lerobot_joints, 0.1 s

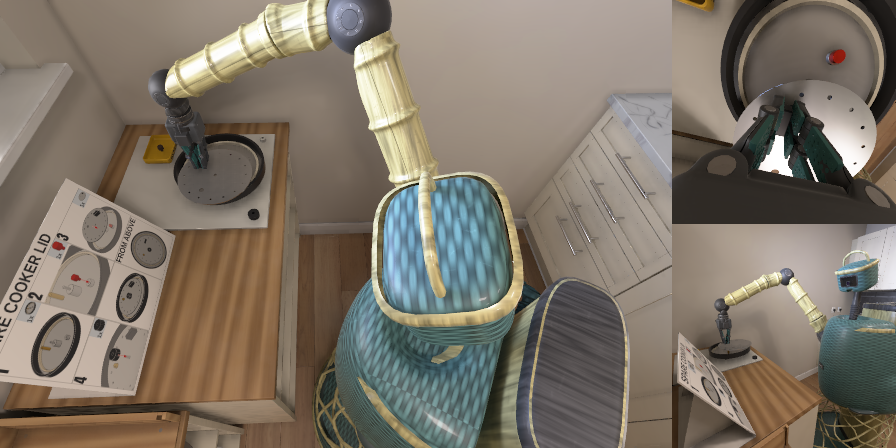R joints 147 17 17 92 -26 -62 80, 786 -227 930, -1 0 -100, -87 -50 0, 12. Torso joints 411. Base. Camera 117 228 1672, 24 -49 -84, -89 -46 1
{"j1.pos": 147.4, "j2.pos": 16.6, "j3.pos": 17.2, "j4.pos": 92.4, "j5.pos": -26.0, "j6.pos": -61.8, "j7.pos": 79.7, "grip.pos": 10, "t1.pos": 411.1, "forward.pos": 0.0, "left.pos": 0.0, "turn_left.pos": 0.0}

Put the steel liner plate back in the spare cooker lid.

{"j1.pos": 144.1, "j2.pos": 18.6, "j3.pos": 16.1, "j4.pos": 85.7, "j5.pos": -27.2, "j6.pos": -64.5, "j7.pos": 75.7, "grip.pos": 0, "t1.pos": 410.9, "forward.pos": 0.0, "left.pos": 0.0, "turn_left.pos": 0.0}
